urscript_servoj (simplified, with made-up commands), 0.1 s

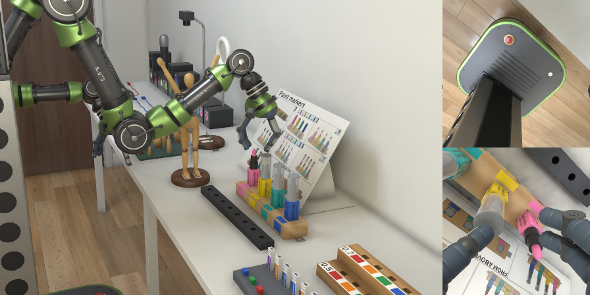R joints 7 16 110 -20 -94 -152, 559 -309 190, -5 4 -100, -74 67 6, 40, tips 0 -29 145, 12 28 147, -12 28 146. L joints -2 -43 132 34 -67 119, 236 160 32, 0 0 -100, 57 -82 0, 126, tips 0 75 145, 12 -74 147, -12 -74 147. Torso joints 617. Base. Camera -85 -1582 697, 36 87 -34, 92 -38 1
right: servoj([0.1137, 0.2777, 1.9166, -0.3564, -1.6491, -2.6482])
right: rq_move(175)
right: set_thumb([0.000, -0.029, 0.145])
right: set_index([0.012, 0.028, 0.147])
right: set_middle([-0.012, 0.028, 0.146])
left: servoj([-0.0278, -0.7454, 2.3029, 0.5938, -1.1693, 2.0794])
left: rq_move(0)
left: set_thumb([0.000, 0.075, 0.145])
left: set_index([0.012, -0.074, 0.147])
left: set_middle([-0.012, -0.074, 0.147])
set_torso([0.617])
set_base([0.000, 0.000, 0.0000])

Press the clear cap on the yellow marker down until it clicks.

right: servoj([0.1120, 0.2607, 1.9064, -0.3568, -1.6267, -2.6374])
right: set_thumb([0.000, -0.028, 0.145])
right: set_index([0.012, 0.027, 0.146])
set_base([0.000, 0.000, -0.0003])
